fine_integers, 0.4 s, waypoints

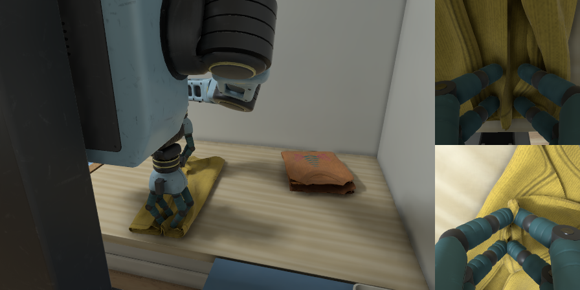R 507 48 50, 0 0 -100, 57 -82 -1, 0, tips 20 -1 129, 19 11 133, -19 6 132, -19 -7 132. L 241 -37 17, 0 0 -100, -2 -100 0, 13, tips 19 17 131, 19 -12 130, -19 -16 131, -19 15 130. Base. Camera -339 -333 465, 89 27 -38, 28 -96 -2
50703,4800,5002,-29940,-9335,45,0,2016,-143,12860,1857,1055,13279,-1857,577,13172,-1857,-689,13197,24071,-3672,1747,-31406,348,-70,1313,1883,1706,13089,1857,-1227,13033,-1857,-1567,13050,-1857,1454,13014,0,0,0

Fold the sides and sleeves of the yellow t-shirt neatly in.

50597,4876,4068,-29932,-9355,29,2,1825,2402,11086,1857,-3435,9482,-1857,-3614,9475,-1857,3546,9532,24078,-3676,1703,-31401,346,-77,1338,1882,1731,13102,1857,-1174,13059,-1857,-1528,13074,-1857,1532,13044,22,0,0
